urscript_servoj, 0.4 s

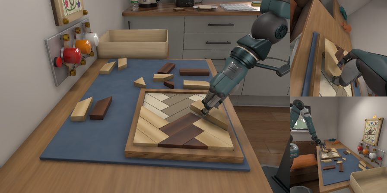R joints -1 18 145 -25 -32, 471 6 63, 16 -31 -94, 90 44 1, 22, tips 14 21 124, 15 71 125, 7 45 64. Torso joints 578. Base. Camera 773 446 382, -24 -85 -48, -96 28 -2
servoj([-0.0249, 0.3224, 2.5222, -0.4349, -0.5505])
rq_move(196)
set_thumb([0.014, 0.021, 0.124])
set_index([0.015, 0.071, 0.125])
set_middle([0.007, 0.045, 0.064])
set_torso([0.578])
set_base([0.000, 0.000, 0.0000])

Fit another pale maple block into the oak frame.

servoj([-0.0245, 0.3595, 2.5210, -0.4717, -0.5507])
rq_move(237)
set_thumb([0.014, 0.028, 0.123])
set_index([0.015, 0.065, 0.124])
set_base([0.000, 0.000, 0.0001])
